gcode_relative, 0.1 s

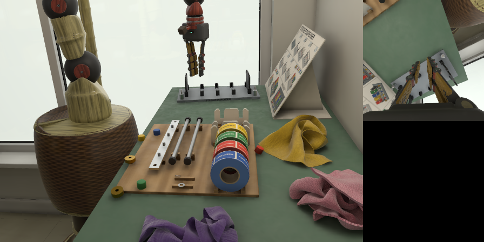R 412 190 140, -1 1 -100, -93 36 1, 20. Camera 690 -1101 450, -25 90 -36, 97 24 -7

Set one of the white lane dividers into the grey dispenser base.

G91 G1 X14.0 Y-20.5 Z0.0 A-0.2 B-0.5 C-6.0 S20.0
